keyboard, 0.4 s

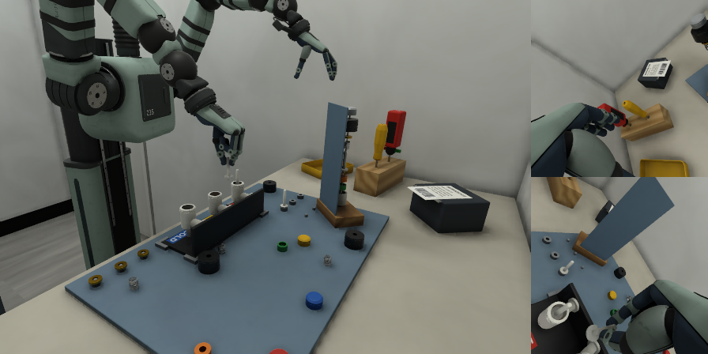R -71 194 625, 0 100 0, 96 0 -28, 0, tips 13 28 105, 14 44 105, 6 36 57, -8 35 50. L 138 33 929, 0 100 0, -96 0 27, 81, tips 13 10 103, 18 -89 104, 3 -89 105, -11 -90 102. Base. Camera 352, 1 34 94, 100 -2 0

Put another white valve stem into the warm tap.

R> a25 f8 s18
